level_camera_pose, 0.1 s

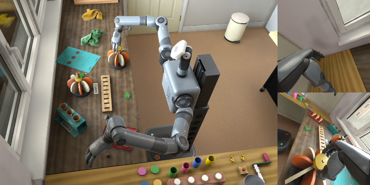R -139 1357 1548, -1 100 1, -35 0 -94, 51, tips 17 13 123, 27 82 124, 6 80 124, -13 42 57. L -168 1116 495, 0 100 0, 83 0 56, 96, tips 17 13 122, 29 -106 123, 6 -107 125, -18 -107 121. Base. Camera 1541, 2 78 62, 100 -3 0
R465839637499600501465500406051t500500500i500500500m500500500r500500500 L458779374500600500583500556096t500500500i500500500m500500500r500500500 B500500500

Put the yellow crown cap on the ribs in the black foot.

R465841637498600501465500407037t501516498i499491499m500492498
